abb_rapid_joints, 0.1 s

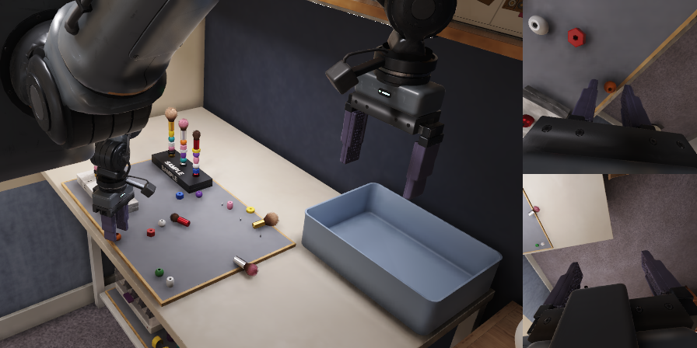R joints 3 132 6 126 -68 38 135, 344 -408 485, 0 0 -100, 0 -100 0, 94. L joints 67 47 -123 119 -50 -36 -87, 250 225 39, 0 0 -100, -87 -50 0, 38. Torso joints 687. Base. Camera -151 -746 792, 57 66 -49, 78 -62 7
T_ROB_R: MoveAbsJ [2.5,131.9,6.0,125.8,-68.3,37.7,134.6], vmax, fine, tool0;
T_ROB_R: g_MoveTo 94.0;
T_ROB_L: MoveAbsJ [67.3,46.7,-122.8,118.6,-50.3,-36.0,-86.7], vmax, fine, tool0;
T_ROB_L: g_MoveTo 37.5;
Set_torso [686.6];
Set_base [0.0,0.0,0.0];

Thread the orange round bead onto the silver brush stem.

T_ROB_L: MoveAbsJ [65.8,46.2,-123.1,116.4,-48.1,-36.1,-88.7], vmax, fine, tool0;
Set_base [0.0,0.2,0.0];
